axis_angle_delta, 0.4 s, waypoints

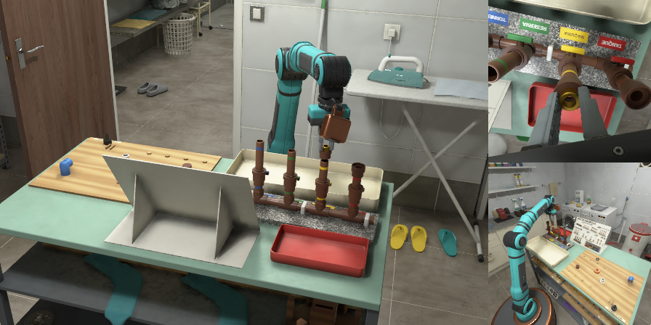R 486 575 1123, 0 0 -100, -80 60 0, 21. Base. Camera 1664 1472 1811, -61 -65 -46, -73 68 2

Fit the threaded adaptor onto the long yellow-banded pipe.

position: 0.0 -0.2 -3.0; rotation: 0.98 -0.19 -0.01 0.1; gripper: 0.0
base: 0.0 0.0 0.0
